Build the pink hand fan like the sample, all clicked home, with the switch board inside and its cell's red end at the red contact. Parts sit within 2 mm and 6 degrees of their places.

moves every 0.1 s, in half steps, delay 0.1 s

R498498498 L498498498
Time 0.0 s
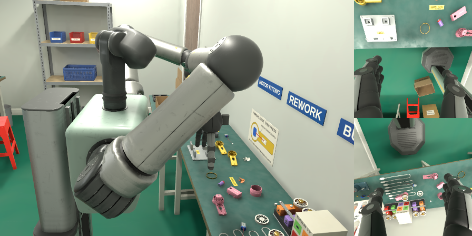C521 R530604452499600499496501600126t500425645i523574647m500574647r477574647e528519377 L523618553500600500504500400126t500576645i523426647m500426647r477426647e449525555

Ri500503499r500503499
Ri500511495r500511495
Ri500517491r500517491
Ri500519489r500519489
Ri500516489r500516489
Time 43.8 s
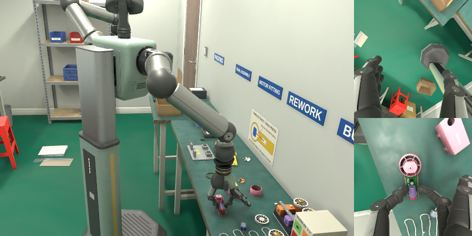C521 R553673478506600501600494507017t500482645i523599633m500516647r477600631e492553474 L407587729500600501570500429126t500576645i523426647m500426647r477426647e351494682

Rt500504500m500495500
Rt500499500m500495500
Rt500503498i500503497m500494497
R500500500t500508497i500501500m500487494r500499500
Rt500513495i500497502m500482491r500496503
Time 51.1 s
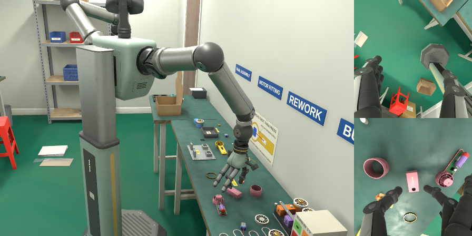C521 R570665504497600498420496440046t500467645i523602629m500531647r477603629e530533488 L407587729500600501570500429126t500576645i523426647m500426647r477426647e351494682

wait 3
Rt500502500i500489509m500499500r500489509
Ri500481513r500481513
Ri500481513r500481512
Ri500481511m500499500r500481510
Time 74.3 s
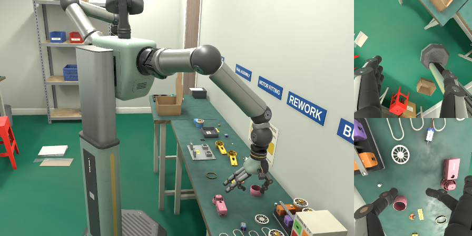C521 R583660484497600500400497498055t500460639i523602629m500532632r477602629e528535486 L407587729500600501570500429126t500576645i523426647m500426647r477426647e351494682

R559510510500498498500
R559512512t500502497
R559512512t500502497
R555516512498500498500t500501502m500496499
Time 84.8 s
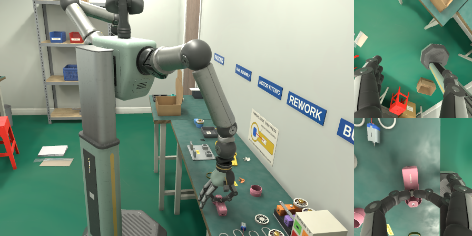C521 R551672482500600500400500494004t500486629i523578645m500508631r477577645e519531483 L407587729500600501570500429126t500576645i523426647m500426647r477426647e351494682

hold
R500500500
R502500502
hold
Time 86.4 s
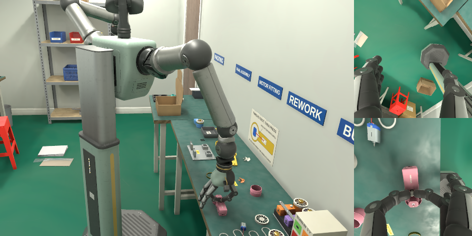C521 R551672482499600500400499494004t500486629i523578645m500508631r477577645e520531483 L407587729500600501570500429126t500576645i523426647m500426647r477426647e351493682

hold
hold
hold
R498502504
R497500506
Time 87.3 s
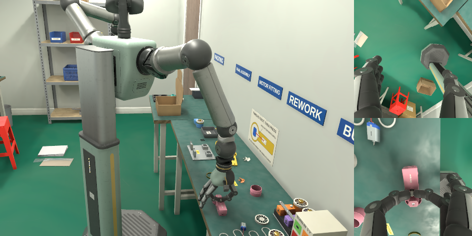C521 R551672482500600500400500494004t500486629i523578645m500508631r477577645e519530483 L407587729500600501570500429126t500576645i523426647m500426647r477426647e351494682

R500500496e500502500
R502500498
R504500502
R503500506
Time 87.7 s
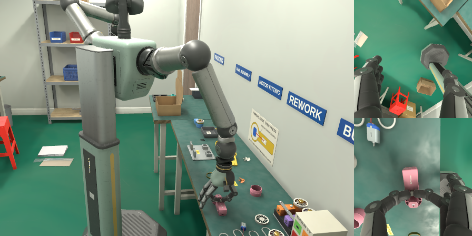C521 R551672482500600500400499494004t500486629i523578645m500508631r477577645e519531483 L407587729500600501570500429126t500576645i523426647m500426647r477426647e351494682

R499500506
R496500504
R492500501
R492498497
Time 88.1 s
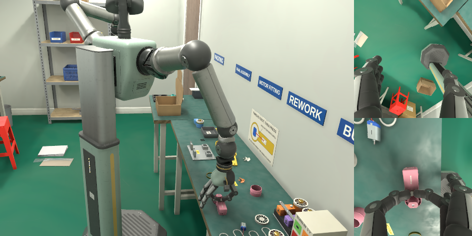C521 R552672482500600500400500494004t500486629i523578645m500508631r477577645e519531483 L407587729500600501570501429126t500576645i523426647m500426647r477426647e351494682

R497498494
R501498494
R502500496
R504500498
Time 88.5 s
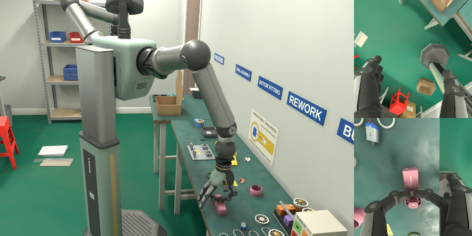C521 R551672482500600500400500494004t500486629i523578645m500508631r477577645e519531483 L407587729500600501570500429126t500576645i523426647m500426647r477426647e351494682

R506498503
R503498506
R498502504
R494504501
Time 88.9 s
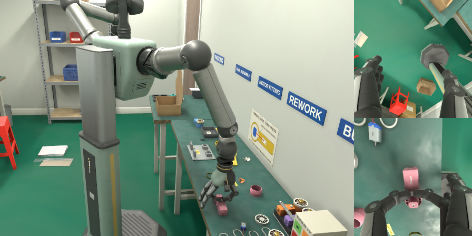C521 R552672482500600500400500494004t500486629i523578645m500508631r477577645e519531483 L407587729500600501570500429126t500576645i523426647m500426647r477426647e351494682

hold
hold
hold
Rt500503499m500495498
R496498500t500501500m500499500
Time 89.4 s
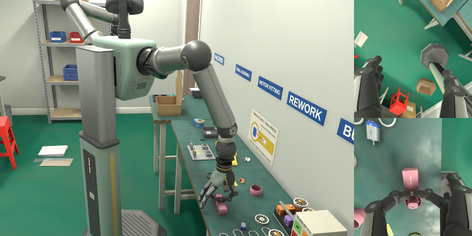C521 R552672482500600500400500494004t500486629i523578645m500508631r477577645e519531483 L407587729500600501570500429126t500576645i523426647m500426647r477426647e351494682

Rt500499500m500501500
hold
R500498500t500498500m500502500
R500494500m500502500
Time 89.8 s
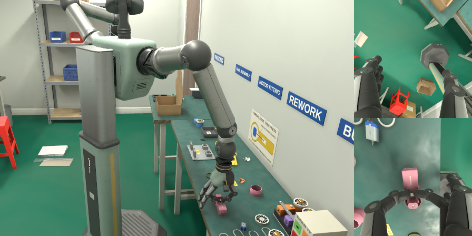C521 R551672482499600500400499494005t500486629i523578645m500508631r477577645e519531483 L407587729500600501570500429126t500576645i523426647m500426647r477426647e351494682

R500488500t500495500i500509495m500507500r500509495
R500486502t500497500i500514492r500515492
R500488504t500499500i500516491r500519488
Ri500515490r500515490
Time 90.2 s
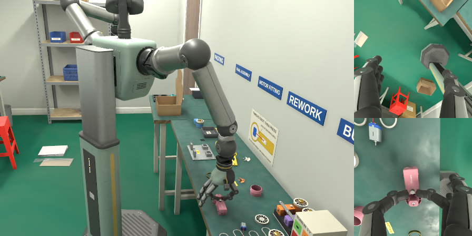C521 R551671482500600500400500494014t500482629i523585642m500514631r477585642e518530483 L407587729500600501570500429126t500576645i523426647m500426647r477426647e351494682

R500496500500502498500i500511492r500510492
R500498500r500506495
Ri500504496
Rr500502498
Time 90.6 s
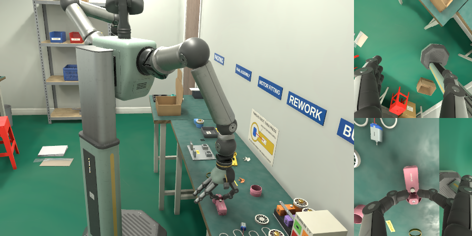C521 R552670483500600500400500495016t500483629i523600632m500516631r477600631e518529483 L407587729500600501570500429126t500576645i523426647m500426647r477426647e351494682

Rt500502500i500502498m500498500
R500500502t500505500m500494500r500501499
hold
R498502502t500505500m500494500
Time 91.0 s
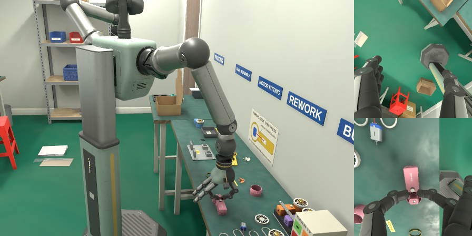C521 R552670483500600500400500495012t500484629i523602629m500514631r477602629e518529483 L407587729500600501570500429126t500576645i523426647m500426647r477426647e351494682

R498502502t500504500m500494500
Rt500504500m500494500
R500502502t500504499
R498504502t500505499
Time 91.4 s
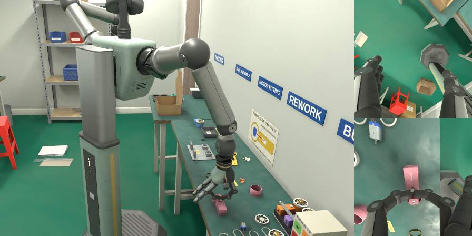C521 R552670483500600500400500495000t500489630i523603629m500507631r477602629e518530483 L407587729500600501570500429126t500576645i523426647m500426647r477426647e351494682

R498506500t500502498m500496497
R498512500t500503497i500494505m500492495r500494505
R500518500t500501498m500495497
R500522500t500504497i500494505m500491495r500494505
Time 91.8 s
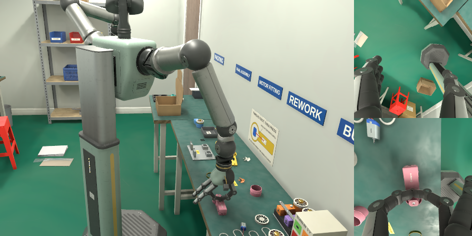C521 R551672483500600500400500495000t500491628i523602630m500505630r477601630e519531483 L407587729500600501570500429126t500576645i523426647m500426647r477426647e351494682

R500526500t500512493i500494505m500481487r500494504
R500528500t500518488i500494505m500472478r500493505
R500528500502500502500t500518489i500493505m500472479r500493504
R500528500t500518490i500494504m500472480r500493504
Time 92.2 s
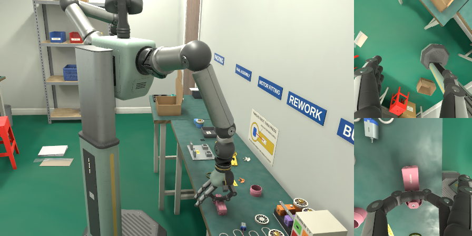C521 R551673483501600499400501495000t500492625i523594636m500504626r477593636e520532483 L406587730500600500570500429126t500576645i523426647m500426647r477426647e351494682

Ri500495503r500493504
Ri500495503r500495503
Ri500495503r500495503
Ri500495503r500495503
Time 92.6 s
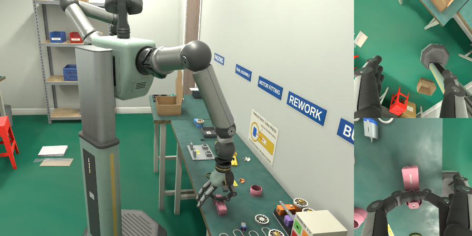C521 R551673483501600500400501495000t500492624i523587641m500504626r477585641e521532483 L406587730500600500570500429126t500576645i523426647m500426647r477426647e351494682

R500530500
Rr500495503
hold
hold
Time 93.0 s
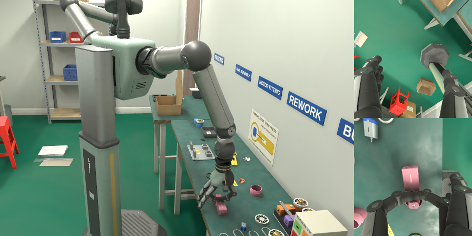C521 R551673483501600500400501495000t500492624i523583643m500504626r477580644e521532483 L406587730500600500570500429126t500576645i523426647m500426647r477426647e351494682

R500520500
R500510500
R500502500
R500498500i500499500e494498497
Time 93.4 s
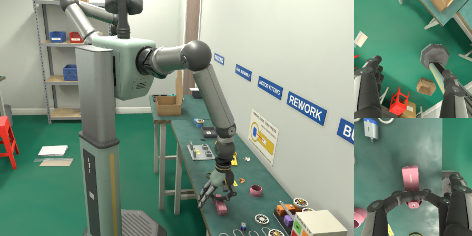C521 R551673483501600500400501495000t500492626i523583643m500504627r477578645e520532483 L407587729500600500570500429126t500576645i523426647m500426647r477426647e351494682

R500498500m500472477e492504495
Ri500499500e498502498
Rt500517487i500497501
hold
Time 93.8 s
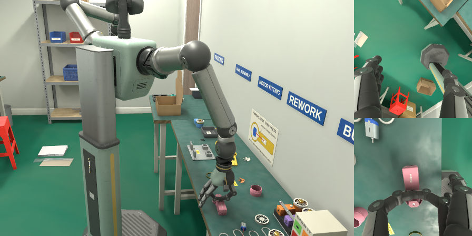C521 R552672483500600500400500495000t500493627i523581644m500503629r477578645e519532483 L407587729500600501570500429126t500576645i523426647m500426647r477426647e351494682

Ri500497501
hold
Rt500515489i500501499m500475479r500502499
R498498500t500507495i500511494m500487490r500512493
Rt500496500i500517490m500504499r500514492
Rt500491502i500520488m500511502r500521486
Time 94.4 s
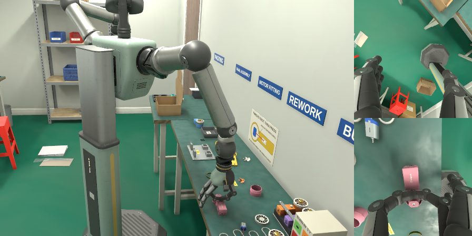C521 R552672483500600500400500495000t500492627i523581643m500503629r477581644e519531483 L407587729500600501570500429126t500576645i523426647m500426647r477426647e351493682

R500500500i500515489m500510502
Rr500510492
hold
R500500500t500499500
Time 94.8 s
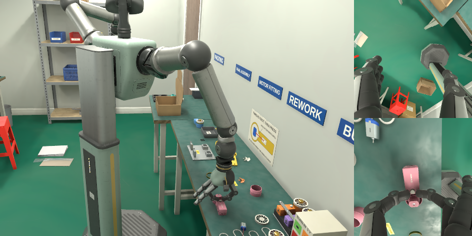C521 R552672483500600500400500495011t500485629i523600631m500513630r477601631e519531483 L407587729500600501570500429126t500576645i523426647m500426647r477426647e351493682

Ri500501499
Ri500501500
R498500502
hold
hold
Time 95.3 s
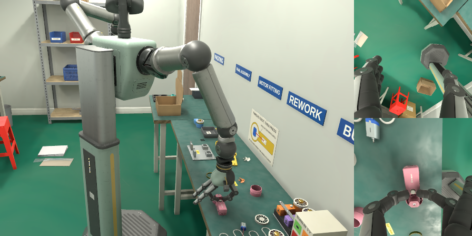C521 R552673483500600500400500495012t500484629i523603628m500514631r477602629e519532483 L407587729500600501570500429126t500576645i523426647m500426647r477426647e351493682

Rt500504500m500496500
Rt500505500m500495500
Rt500505500m500495500
Rt500504500m500495500
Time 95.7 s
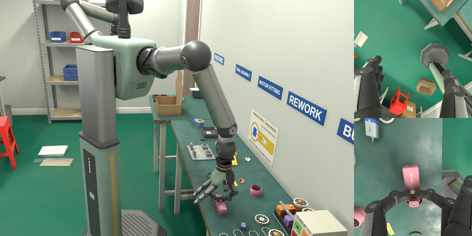C521 R552673483500600500400500495006t500487629i523603629m500510631r477602629e519532483 L407587729500600501570500429126t500576645i523426647m500426647r477426647e351493682

Rt500499500m500499500
Rt500501498i500499501m500496497r500499501
Rt500503497i500496503m500493495r500495504
Rt500504497i500493506m500492495r500494505
Ri500494505r500494505
Rt500505497i500494505m500491495r500494505
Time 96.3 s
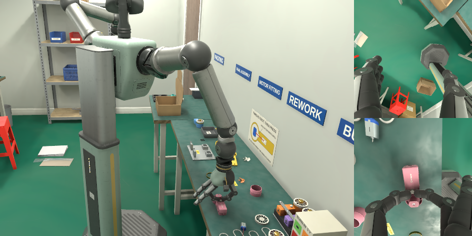C521 R552673483500600500400500495004t500487629i523599632m500509631r477599632e519532483 L407587729500600501570500429126t500576645i523426647m500426647r477426647e351493682

Ri500494505r500493505
Ri500493505r500493505
Rr500493504
R500498500r500493504
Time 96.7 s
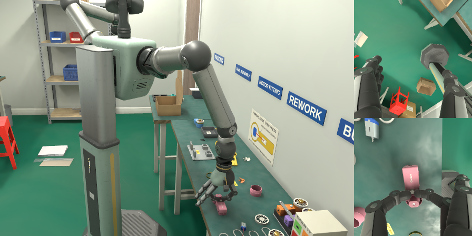C521 R552673483500600500400500495004t500487629i523592638m500509631r477591638e519532483 L407587729500600501570500429126t500576645i523426647m500426647r477426647e351493682

R500496500i500497502r500493504
R498494500r500493504
R498494500
R498494500
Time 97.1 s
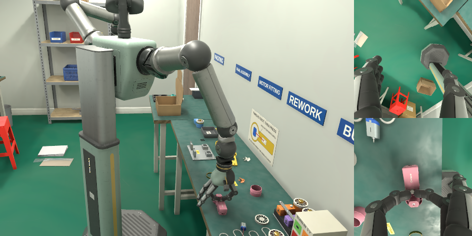C521 R552672483500600500400500495004t500487629i523588641m500509631r477583643e519531483 L407587729500600501570500429126t500576645i523426647m500426647r477426647e351493682

Rr500497501
hold
hold
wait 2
R500502500
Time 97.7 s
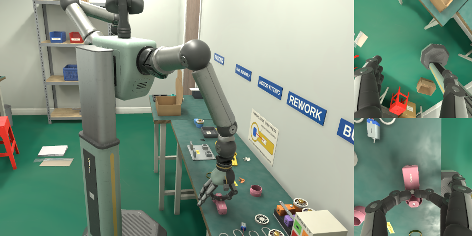C521 R552672483500600500400500495004t500487629i523587641m500509631r477578645e519531483 L407587729500600501570500429126t500576645i523426647m500426647r477426647e351493682

R500504500
R500504500
R498504500
hold
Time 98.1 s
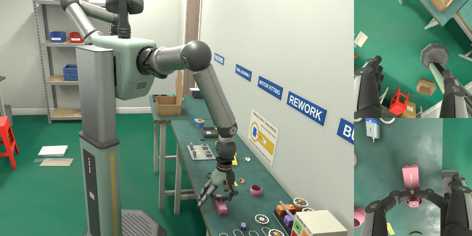C521 R552673483500600500400500495004t500487629i523587641m500509631r477578645e519531483 L407587729500600501570500429126t500576645i523426647m500426647r477426647e351493682

hold
R498498500t500503499m500496498
Rt500501500m500499500
Rt500499500m500501500
hold
R500496500t500498500m500502500
R500494500t500496500i500506496m500505500r500510495
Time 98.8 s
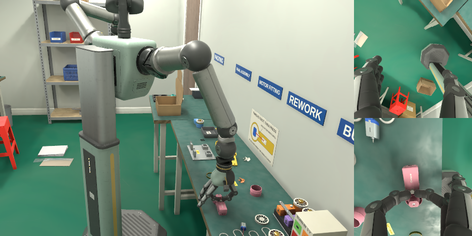C521 R552672483500600500400500495006t500487629i523587641m500510631r477578645e519531483 L407587729500600501570500429126t500576645i523426647m500426647r477426647e351493682

R498488500t500493500i500511492m500508500r500514492
R502480504500502500500t500490501i500510492m500510500r500514492
R513476529500510500500t500489500i500508493m500511500r500513491
R528474559500518500500t500488500i500507494m500512500r500511492
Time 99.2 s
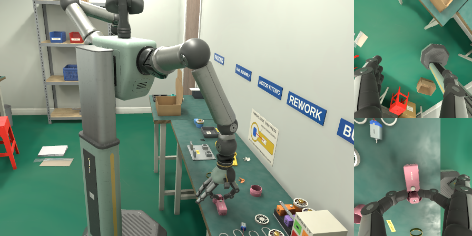C521 R552669484500600500400500497022t500479629i523595636m500519631r477592637e518530483 L407587729500600501570500429126t500576645i523426647m500426647r477426647e351493682

R542478581500524500500t500488501i500508493m500511500r500508493e510512501
R551486594500528500500t500492501r500505496
R554490602500530500500t500496501i500504496
R554492604500532500500t500499500i500504496
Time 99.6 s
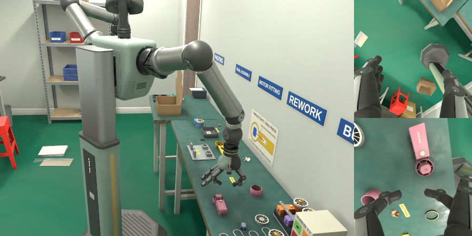C521 R562665503500600500401500515045t500468630i523599632m500530631r477602629e521532484 L407587729500600501570500429126t500576645i523426647m500426647r477426647e351494682

R555494608500532500500t500500499i500503498
R553496606500532500500i500502498
R554498604500532500500i500503497
R555498606502534498500
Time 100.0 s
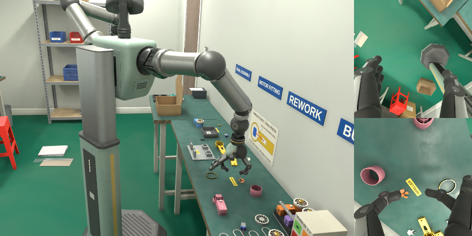C521 R574664526500600500408500539046t500468629i523601631m500531631r477603629e533540488 L407587729500600501570501429126t500576645i523426647m500426647r477426647e351494682

R555500606500534498500
R554502604500532500500
R553502606500532500500
R552504602500532500500
